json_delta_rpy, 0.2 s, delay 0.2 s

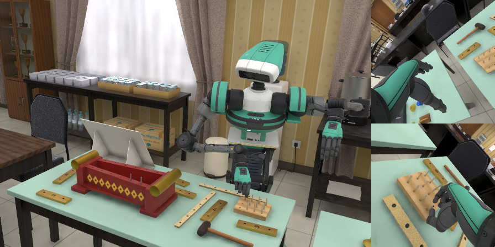R 408 -18 46, 4 3 -100, 98 18 5, 7, tips 17 31 106, 18 63 108, 6 44 74, -10 40 66, -22 39 59. L 437 301 320, 0 0 -100, -97 24 0, 96, tips 15 12 123, 21 -106 124, 4 -106 125, -13 -107 122, -28 -104 102. Base. Camera 1902 -36 867, -94 -18 -30, -20 98 4

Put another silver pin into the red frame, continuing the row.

{"right": {"position": {"x": 0.2, "y": 0.2, "z": -0.8}, "thumb": {"thumb_x": 0.0, "thumb_y": 1.8, "thumb_z": -0.1}, "index": {"index_x": -0.2, "index_y": -1.6, "index_z": 0.1}}}
